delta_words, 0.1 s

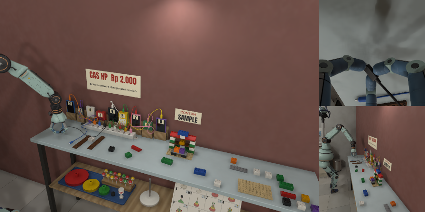R -634 797 1352, 3 100 3, 88 -4 47, 15, tips 0 -20 134, 10 5 130, -14 6 132. Base. Camera 829, 1 39 92, 100 -4 0

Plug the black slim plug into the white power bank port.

R right 16 up 41 away 11 tipaway 3 ccw 3 tipright 2 close 15t500500500i493498496m506499497 B500500500
